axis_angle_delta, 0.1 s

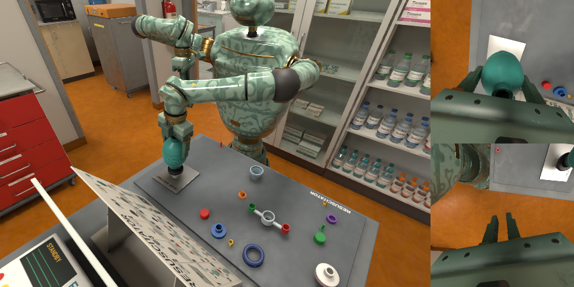R 333 -149 271, 0 0 -100, 94 34 0, 18. L 560 24 166, 0 -14 -99, -2 99 -14, 81. Base. Camera 925 489 625, -62 -49 -61, -63 77 2

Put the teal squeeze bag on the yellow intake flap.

right position: 0.0 0.0 0.0
left position: 0.0 -0.2 -0.2; gripper: 8.1
base: 0.0 0.0 0.0
